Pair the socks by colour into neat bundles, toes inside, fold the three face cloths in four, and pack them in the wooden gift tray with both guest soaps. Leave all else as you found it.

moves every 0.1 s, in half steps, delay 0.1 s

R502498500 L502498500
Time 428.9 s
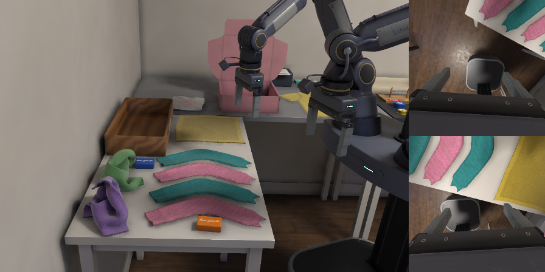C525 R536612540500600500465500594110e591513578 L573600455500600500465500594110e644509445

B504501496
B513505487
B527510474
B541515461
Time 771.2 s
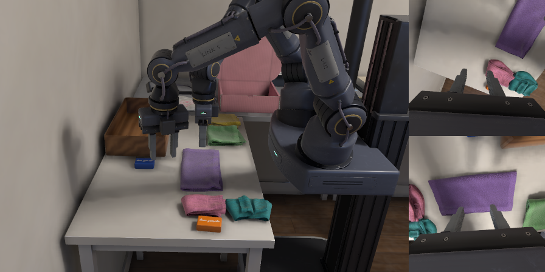C525 R500628512500600500499500600053e538522562 L476615460497600508594500535040e547520450

R500520500
R500530498 L502498500
R500538498
R500544498500500502503
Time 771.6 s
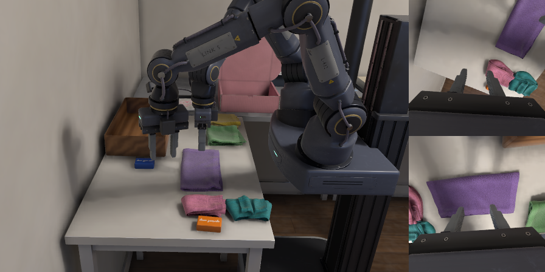C525 R500632511500600500499500600053e536524560 L476615460497600508594500535040e547520450

R500544498
R500544498
R500540498
R500536498
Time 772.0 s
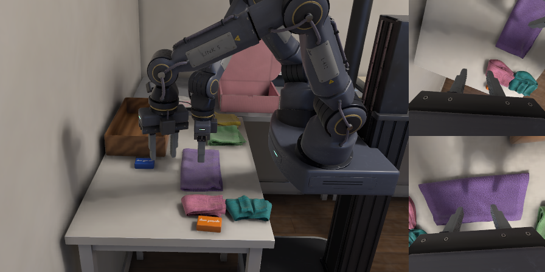C525 R500642510500600500499500600056e533528556 L476615460497600508594500535040e547520450

R500524498
R502514498
R502504500
hold
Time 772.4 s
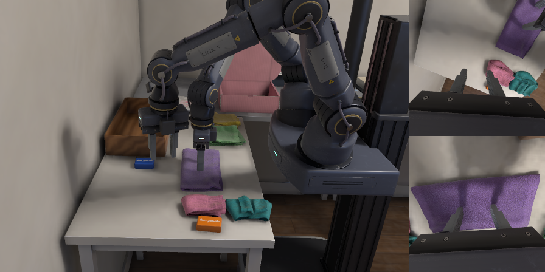C525 R500648510500600500499500600056e531531553 L476615460497600508594500535040e547520450

hold
R502500502
R502504502
R502506502
R502506502
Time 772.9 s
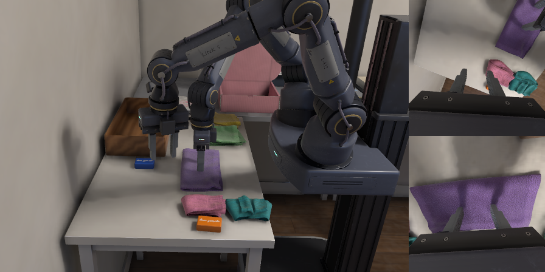C525 R500648510500600500499500600056e531532553 L476615460497600508594500535040e547520450

R502506500
R502506500
R502504500
R502504502500500500497
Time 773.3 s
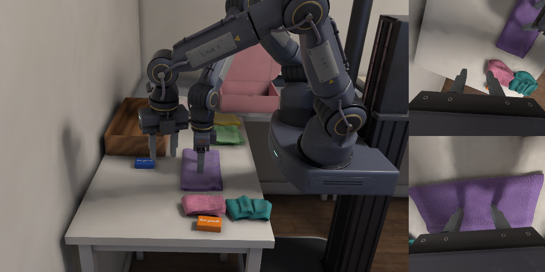C525 R500650510500600500499500600056e530533552 L476615460497600508594500535040e547520450

R502506502500500500493
hold
R502504502
hold
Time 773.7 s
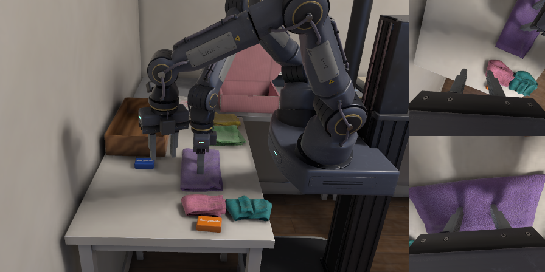C525 R500650510500600500499500600055e530533552 L476615460497600508594500535040e547520450

hold
R502504502
R502504502500500500496
hold
hold
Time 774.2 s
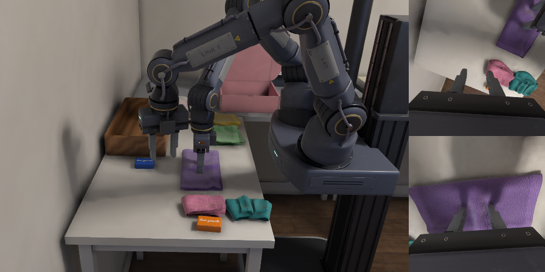C525 R500651510500600500499500600046e530533552 L476615460497600508594500535040e547520450

hold
R502504502500500500494
hold
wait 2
R502504502500500500495
